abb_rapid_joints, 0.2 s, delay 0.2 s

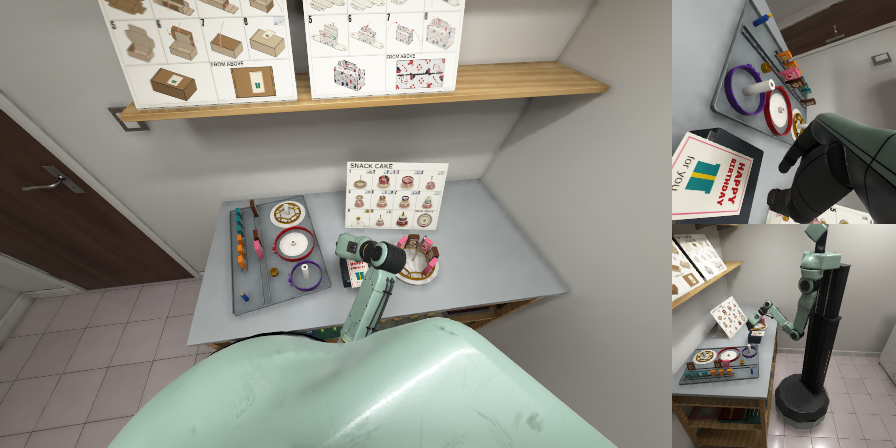R joints 70 3 122 39 -94 -97, 357 -391 937, 24 -53 -81, 88 47 -5, 13, tips 20 33 149, 21 79 150, 8 52 89, -14 48 80. Torso joints 668. Base. Head -43 52. Camera 85 -51 1641, 45 -42 -79, -68 -73 0
MoveAbsJ [70.3,3.1,121.7,39.1,-94.5,-97.1], vmax, fine, tool0;
g_MoveTo 13.3;
Set_thumb [19.6,32.9,148.6];
Set_index [20.7,78.6,150.2];
Set_middle [8.2,52.1,89.2];
Set_ring [-13.6,48.4,79.7];
Set_torso [668.0];
Set_base [0.0,0.0,0.0];
Set_head [-42.9,51.9];

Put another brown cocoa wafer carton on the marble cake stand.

MoveAbsJ [58.0,4.4,118.0,37.4,-88.9,-98.2], vmax, fine, tool0;
g_MoveTo 13.5;
Set_thumb [19.6,32.6,148.6];
Set_index [20.6,78.3,150.2];
Set_middle [7.4,52.3,88.8];
Set_ring [-13.6,48.3,79.8];
